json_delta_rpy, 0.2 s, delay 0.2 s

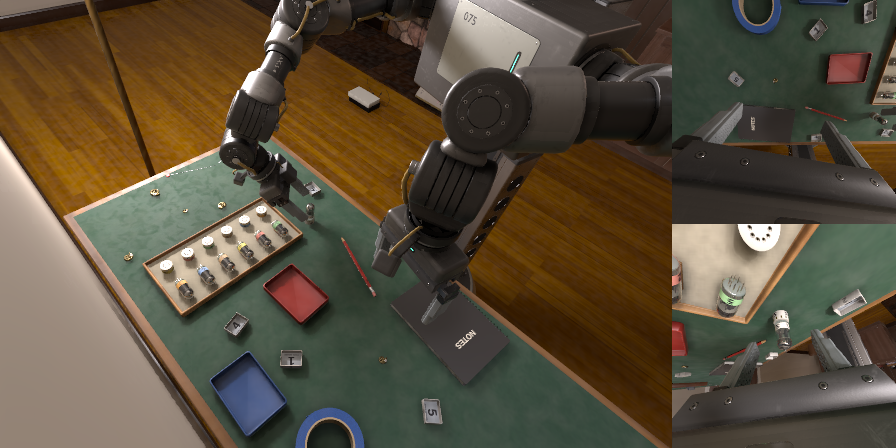R 524 -42 863, -56 32 -77, -50 -87 0, 73. L 548 317 1050, 0 0 -100, 0 -100 0, 110. Camera 828 490 1521, -40 -51 -76, -85 51 10

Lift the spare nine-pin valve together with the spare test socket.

{"right": {"position": {"x": -0.3, "y": 0.3, "z": -0.5}, "grip": 0.32}}
